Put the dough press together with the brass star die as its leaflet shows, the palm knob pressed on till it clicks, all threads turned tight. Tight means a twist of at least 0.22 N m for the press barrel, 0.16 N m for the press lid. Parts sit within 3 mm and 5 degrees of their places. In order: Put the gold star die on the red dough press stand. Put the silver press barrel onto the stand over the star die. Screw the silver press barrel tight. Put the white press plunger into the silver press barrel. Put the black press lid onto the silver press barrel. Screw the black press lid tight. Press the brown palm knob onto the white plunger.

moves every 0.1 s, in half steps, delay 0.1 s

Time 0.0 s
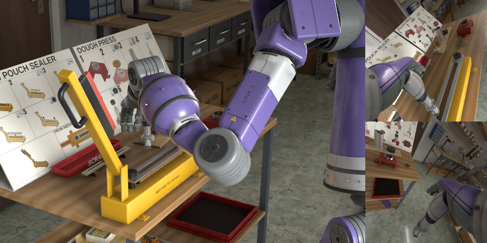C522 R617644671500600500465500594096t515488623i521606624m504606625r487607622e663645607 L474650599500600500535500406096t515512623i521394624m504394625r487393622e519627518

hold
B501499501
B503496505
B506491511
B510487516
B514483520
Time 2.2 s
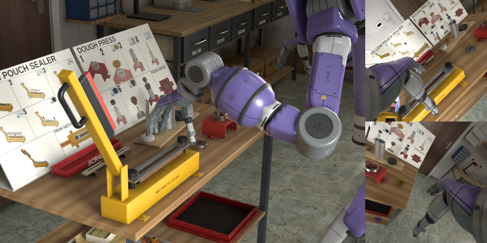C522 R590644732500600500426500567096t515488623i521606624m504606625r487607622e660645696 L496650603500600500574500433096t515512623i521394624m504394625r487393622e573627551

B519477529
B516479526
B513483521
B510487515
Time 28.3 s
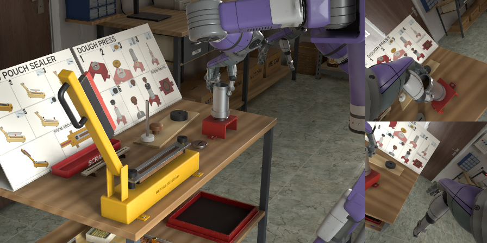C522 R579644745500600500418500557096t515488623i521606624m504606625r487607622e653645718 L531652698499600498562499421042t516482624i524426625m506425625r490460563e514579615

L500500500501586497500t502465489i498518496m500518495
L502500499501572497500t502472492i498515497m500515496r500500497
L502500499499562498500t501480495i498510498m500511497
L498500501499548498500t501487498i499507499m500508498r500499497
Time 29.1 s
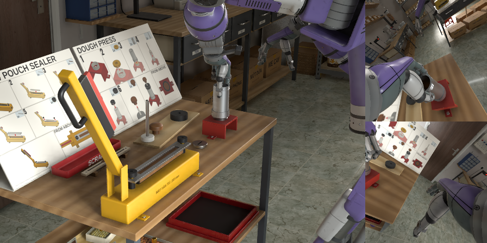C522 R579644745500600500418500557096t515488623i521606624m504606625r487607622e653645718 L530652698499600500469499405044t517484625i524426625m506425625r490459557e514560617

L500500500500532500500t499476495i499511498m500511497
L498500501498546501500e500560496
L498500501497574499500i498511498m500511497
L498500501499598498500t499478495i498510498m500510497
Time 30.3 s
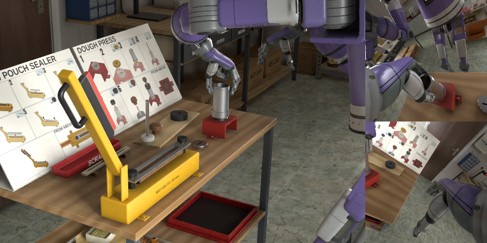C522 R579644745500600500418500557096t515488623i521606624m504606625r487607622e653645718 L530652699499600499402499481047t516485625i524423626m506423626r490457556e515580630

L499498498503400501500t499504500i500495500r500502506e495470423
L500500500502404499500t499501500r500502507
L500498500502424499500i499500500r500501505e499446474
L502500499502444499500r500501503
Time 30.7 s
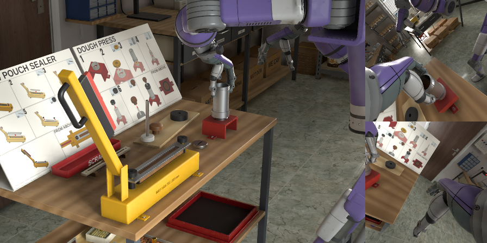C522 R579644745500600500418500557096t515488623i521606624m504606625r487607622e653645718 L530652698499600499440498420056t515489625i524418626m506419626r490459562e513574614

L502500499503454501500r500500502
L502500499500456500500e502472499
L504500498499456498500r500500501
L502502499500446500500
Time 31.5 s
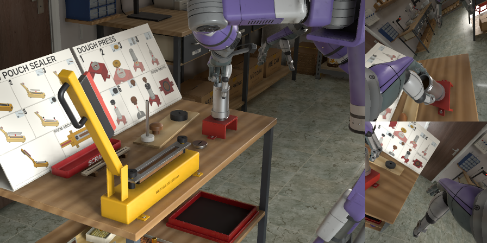C522 R579644745500600500418500557096t515488623i521606624m504606625r487607622e653645718 L531652698500600499517499401055t515488625i523418626m506418626r490460566e514574609

L499500503501392502500
L499500503501388502500e505548583
L501500502501390502500
L501502502501390502500m500501500e520544596
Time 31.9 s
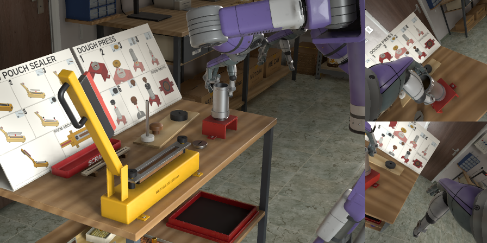C522 R579644745500600500418500557096t515488623i521606624m504606625r487607622e653645718 L530652698500600500580500440055t515488625i523418626m506418626r490460566e514585619

L502502499498402501500t500496500i500505500m500505500e523534588
L504500498496418502500e518508578
L504502498496444502500t500495500i500505500m500505500e512492556
L501500502498476501500t500496500i500505500m500504500
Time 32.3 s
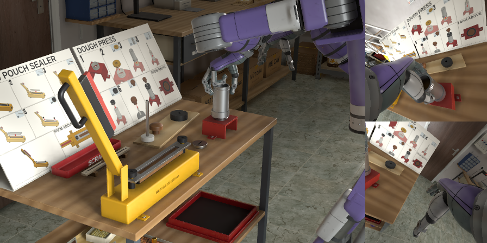C522 R579644745500600500418500557096t515488623i521606624m504606625r487607622e653645718 L530652698500600500600500509049t515486625i523422626m506422626r490460566e518592636

Lt500500499i500501500m500501500
Lt502484497i499508498m500508497r500500499
Lt503467491i499516496m500516494r500500497
L502500499500520500500t505457485i498522494m499521492e491476495
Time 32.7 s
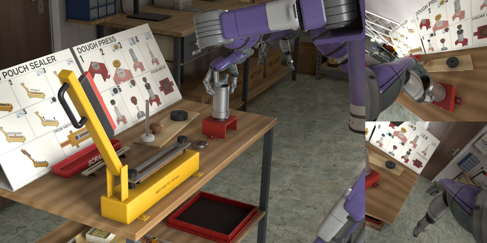C522 R579644745500600500418500557096t515488623i521606624m504606625r487607622e653645718 L530652698499600500598501520044t515483624i524424626m506424625r490460566e519591640

L502500499499548498500r500500497e481454478
L500502500499576498500i497522495m500522493r500500497
L499502498499598498500t503463488i498521495m500520494
L499502498499608498500t502469491i498517496m500516495r500500497
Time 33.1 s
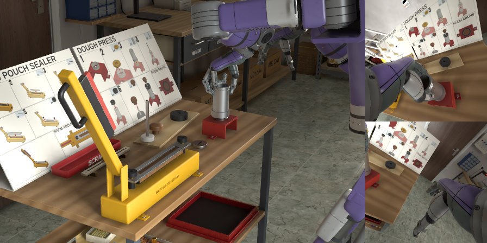C522 R579644745500600500418500557096t515488623i521606624m504606625r487607622e653645718 L531652698500600499599500488041t516481624i524425625m505425625r490460562e516584634

L500502500499610498500t501476495i499513498m500512497e487462405
L500502500501608497500t500482497i499510499m501509498r500499497
L501502497501610497500t500487498i499507499m501507499e499452435
L501504497501602497500t500490498i499505499m501505499r500499498
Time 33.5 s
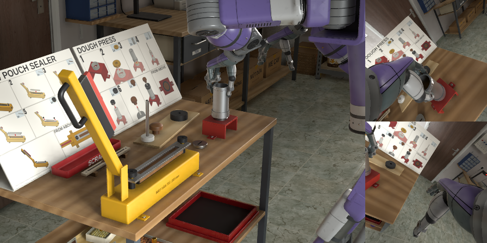C522 R579644745500600500418500557096t515488623i521606624m504606625r487607622e653645718 L530653698500600499559499420042t515483625i524425625m505425625r490459558e513576616

L502504499501584497500t500492499i499505499m501505499r500499499e502434504
L504504498501574497500t500488498i499507499m500507498r500499499
L504502498499558498500t502478496i499511498m500511497r500499500e511406572
L500502500499536498500t504467491i498516496m500517495e513428567
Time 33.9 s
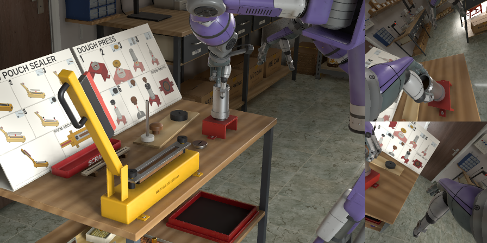C522 R579644745500600500418500557096t515488623i521606624m504606625r487607622e653645718 L531653698500600500495500400043t514483624i524425625m506424625r490458556e514561615

L496500500500520500500t505467491e510466537
L496500500498516501500i498516497e502496510
L498500501498518501500t503469492r500500499e496518491
L501502502500518500500t501472493i498515497m500514496
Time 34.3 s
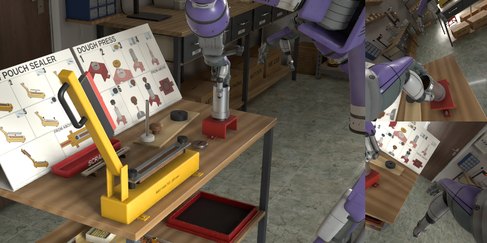C522 R579644745500600500418500557096t515488623i521606624m504606625r487607622e653645718 L530653698500600499475499403042t516482624i524425625m506425625r490457557e516552624

L500502500500518500500t500475494i498513497m500512496
L500500500500518500500t499480496i499510498m500509498
L500502500500518500500t499484497i499508498m501507498
L500502500500518500500t498486498i499507499
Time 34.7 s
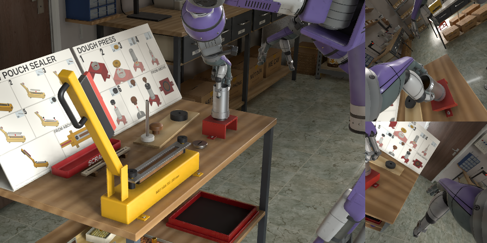C522 R579644745500600500418500557096t515488623i521606624m504606625r487607622e653645718 L531653698500600499462499408042t516483624i524426625m506426625r490457556e514560618

L500500500500518500500t499487498i499506499m501506499
L500500500500518500500t499482497i499509499m500509498
L500502500500532500500t500476495i498512498m500511497
L498502501500566500500t501475495m500512497e499548518
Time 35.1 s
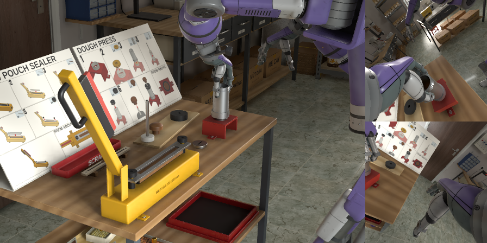C522 R579644745500600500418500557096t515488623i521606624m504606625r487607622e653645718 L531653698500600499450499414043t515483625i524425625m506425625r490457556e513566616

L498502501499594498500t500477495i498511498m500511497
L498502501499606498500t500479495e506538574
L500502500500604500500t500486498i499507499m500507498
L501502502500590500500t500497500i500502500m500502500e513512582
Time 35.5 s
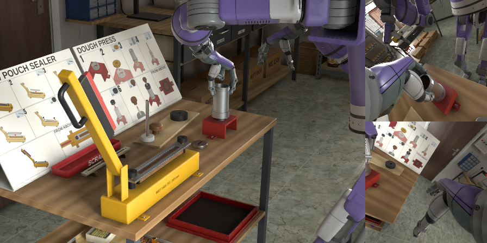C522 R579644745500600500418500557096t515488623i521606624m504606625r487607622e653645718 L530653698500600499409500459042t516483624i524425626m506425625r490457556e514576625

L501500502500560500500t500501500i500499500m500499500
L501500502498502501500i500498500m500498500
L500502500498448501500t499501500i500498500m500497500
L499502498498412501500t500501500i500498500m500497500e487484424
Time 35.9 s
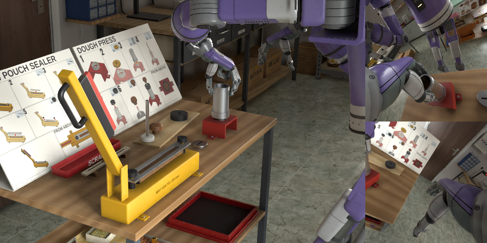C522 R579644745500600500418500557096t515488623i521606624m504606625r487607622e653645718 L531653698500600500400500497046t516485625i524424626m506424626r490457556e515577635

L499500498500396500500t500504500i500495500m500495500r500501502
L500498500501396502500t500503500r500501505e494462426
L500500500501404502500r500501505
L500498500502432499500r500501506
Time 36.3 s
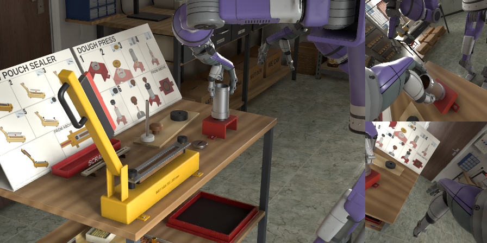C522 R579644745500600500418500557096t515488623i521606624m504606625r487607622e653645718 L530653698500600499426499433054t515488625i524419626m506419626r490458558e513572619

L502498499502462499500r500501505e502466495
L500500500502476499500r500501504
L501500502500480500500t500499500
L502502499500480500500r500500501
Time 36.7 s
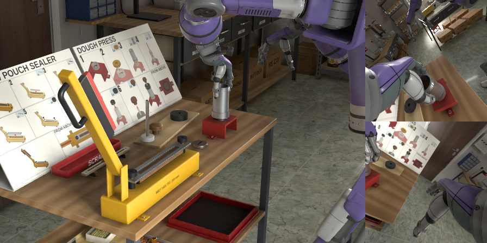C522 R579644745500600500418500557096t515488623i521606624m504606625r487607622e653645718 L530653698500600500455500410055t515489625i524418626m506418626r490460565e513564616

L501498502500482500500e505456524
L500500500500480500500
L497500499499480503500e511454533
L500498500500482500500e508476516
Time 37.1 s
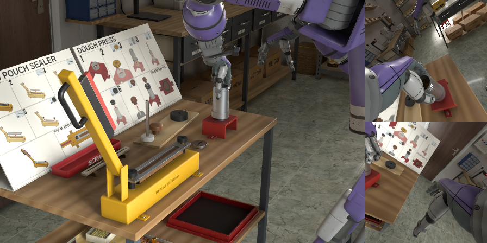C522 R579644745500600500418500557096t515488623i521606624m504606625r487607622e653646718 L531653698500600499470500405055t515488625i524418626m506418626r490460566e515555622

L509502500498482496500e494518478
L504504498499474498500e486562445
L495500498501458502500
L494498501501444502500
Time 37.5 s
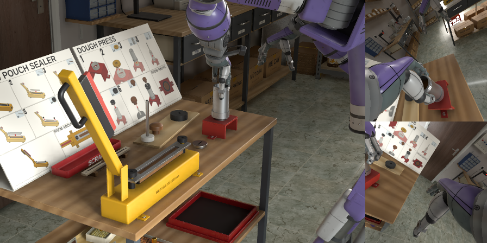C522 R579644745500600500418500557096t515488623i521606624m504606625r487607622e653645718 L532653698501600499484499401055t515488625i524418626m506418626r490460566e514559618

L494496501501438502500
L498500501501426502500e503558492
L501500502501406502500
L501500502501392502500e502552556
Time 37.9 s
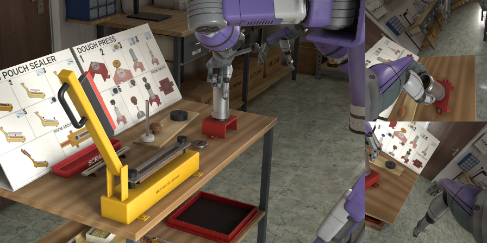C522 R579644745500600500418500557096t515488623i521606624m504606625r487607622e653645718 L530653698501600499531499405055t515488625i524418626m506418626r490460566e514574610

L501502502500390500500
L503500501498390501500e510544594
L503502501498392501500
L503502501496390502500e524532601
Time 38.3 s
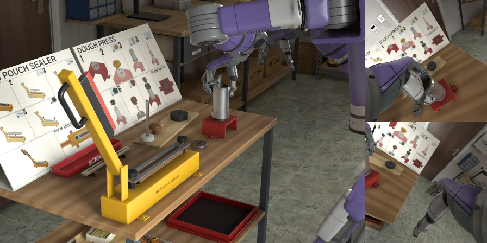C522 R579644745500600500418500557096t515488623i521606624m504606625r487607622e653645718 L530653698501600500590499457055t515488625i524418626m506418626r490460566e515585624

L504502500496390500500i500501500m500501500e523498602
L503500503496400502500t500495500i500505500m500505500e521470594
L503500501496418502500e517464571
L502500499498462501500i500505500m500505500e509464540
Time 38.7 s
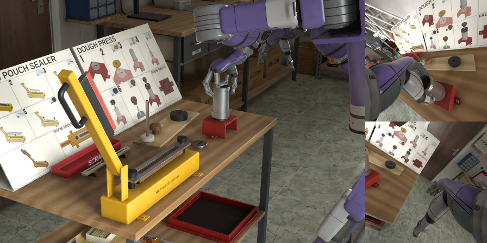C522 R579644745500600500418500557096t515488623i521606624m504606625r487607622e653645718 L530653698501600500594499534052t515487625i524420626m506420626r490460566e519587643

L502500499498522501500t500496500i500505500m500505500
L500500500500570500500t500499500i499501500m500501500
L500500500499596498500t501482496i499509498m500508497r500500499e477460451
L500500500499606498500t502467490i498517496m500515494r500500497
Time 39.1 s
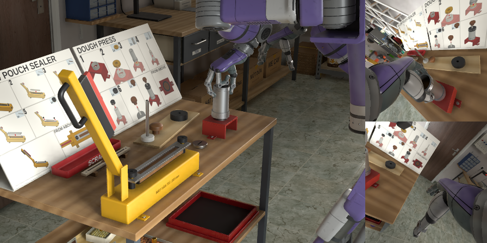C522 R579644745500600500418500557096t515488623i521606624m504606625r487607622e653645718 L530653698500600500596500528045t516484625i524423626m506424626r490460566e519580645

L500500500499610498500t503459485i498522495m500520493
L500498500502608499500t503462487i498520495m500518494r500500497
L500498500502610499500i498521495m500519494r500500497e486464407
L500500500501610497500t502468490i498518496m500517495
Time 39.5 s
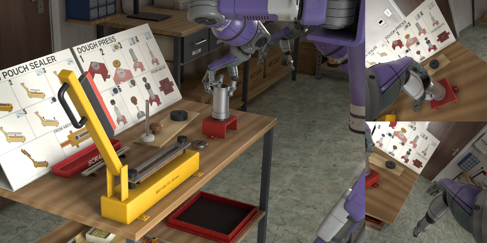C522 R579644745500600500418500557096t515488623i521606624m504606625r487607622e653645718 L530653698500600499586500449041t516481624i524425625m506425625r490460562e514572629

L501500502501612497500t501475494i498514498m500513497r500500497e499470426
L503500501501606497500t501482496i498510498m500510498
L503500501501596497500t501487498i498508499m500508499r500499497
L502502499499584498500t501492499i499506499m501506499e515406561
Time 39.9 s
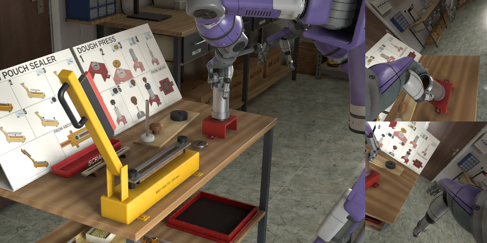C522 R579644745500600500418500557096t515488623i521606624m504606625r487607622e653645718 L531653698500600499522499402042t515481624i524425626m506424625r490460559e513564616

L501500497499554498500e514438555
L498498501502528499500t503488498i499507499m501507498r500499499e508478523
L497500499501516502500t503481496i499510498m500510497
L500500500500518500500t502474494i498513498m500512497r500499499e495516489
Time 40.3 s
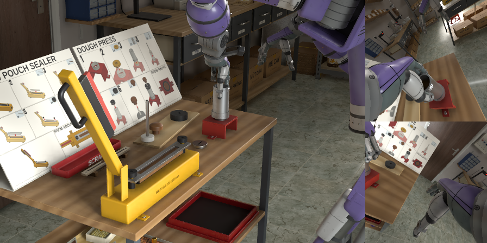C522 R579644745500600500418500557096t515488623i521606624m504606625r487607622e653645718 L530653698500600499479499402043t515483625i524425625m506424625r490458557e516552624

L503498503499520498500t501472493i498515497m500514496
L503498501499520498500
L502498499500518500500t501474493i498513497m500512496
L502498499500518500500t501477495i498512498m500511497
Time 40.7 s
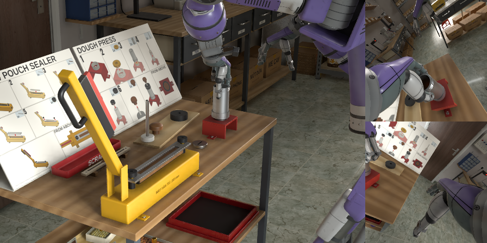C522 R579644745500600500418500557096t515488623i521606624m504606625r487607622e653645718 L530653698500600499466499406042t515482624i524425625m506425625r490457556e514558620

L500500500500518500500t501479495i499511498m500510497
L500498500500518500500t501480496i499510498m500509498
L500498500500516500500t501482496i499509498
L500500500500520500500t501483497m500508498
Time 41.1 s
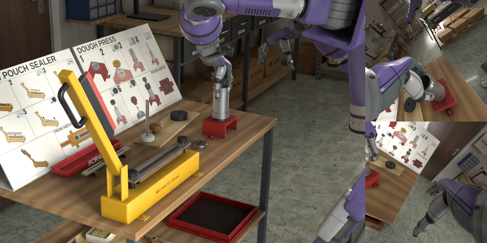C522 R579644745500600500418500557096t515488623i521606624m504606625r487607622e653645718 L530653698500600499453499411042t515482624i524425626m506425625r490457556e513565616

L500500500500548500500
L500500500500582500500t501480496i499510498m500509497
L500500500499600498500t501479495m500510497e504542562
L500500500499606498500t501481496m500509497
